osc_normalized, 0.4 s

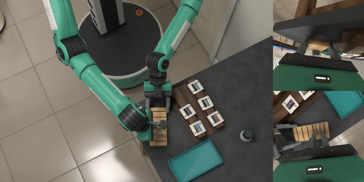R 773 -223 76, 19 33 -93, 85 -52 -1, 20. L 690 -155 19, 61 -37 -70, 52 85 0, 70. Camera 1039 -405 1350, -33 15 -93, 52 85 -4

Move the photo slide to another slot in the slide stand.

[0.003, -0.002, -0.080, -0.016, -0.007, -0.014, 0.64, 0.000, 0.001, 0.000, 0.000, 0.000, 0.000, -0.08]
